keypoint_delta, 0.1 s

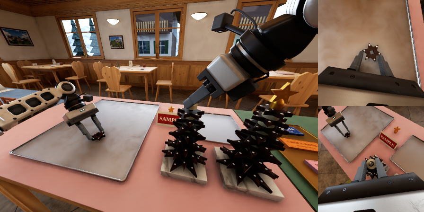R 84 108 239, -43 77 48, 74 -1 67, 26. L -278 312 359, 49 84 -25, -45 0 -89, 44. Base. Camera 1132, 0 45 89, 100 0 0

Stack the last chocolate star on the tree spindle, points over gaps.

R500506500519500518481500482 L500500500502500504498500496 B500500500
